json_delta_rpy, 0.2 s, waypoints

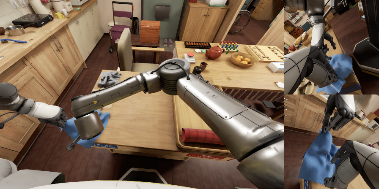R 344 285 66, 0 0 -100, 68 74 0, 28, tips 14 20 134, 16 81 135, 6 47 80, -10 44 71. L 345 415 107, 1 0 -100, -13 99 0, 0, tips 17 -40 135, 18 -55 135, 7 -48 68, -11 -47 60. Base. Camera 130 9 639, 63 4 -77, 7 -100 0

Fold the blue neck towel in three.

{"right": {"position": {"x": -6.0, "y": 13.1, "z": -9.5}, "rotation": {"roll": 0.2, "pitch": 0.1, "yaw": 7.8}, "grip": 0.28, "thumb": {"thumb_x": -0.3, "thumb_y": -0.1, "thumb_z": -0.2}, "index": {"index_x": -0.2, "index_y": 0.0, "index_z": 0.0}, "middle": {"middle_x": 0.0, "middle_y": 0.0, "middle_z": 0.1}, "ring": {"ring_x": 0.0, "ring_y": 0.0, "ring_z": 0.1}}, "left": {"position": {"x": -0.1, "y": 0.2, "z": -0.2}, "thumb": {"thumb_x": 4.9, "thumb_y": -38.8, "thumb_z": -19.9}, "index": {"index_x": 7.8, "index_y": 37.4, "index_z": -23.0}, "middle": {"middle_x": 0.0, "middle_y": 0.3, "middle_z": 0.7}, "ring": {"ring_x": 0.0, "ring_y": -0.1, "ring_z": 0.0}}, "base": {"forward": 0.0, "left": 0.2, "turn_left": 0.0}}
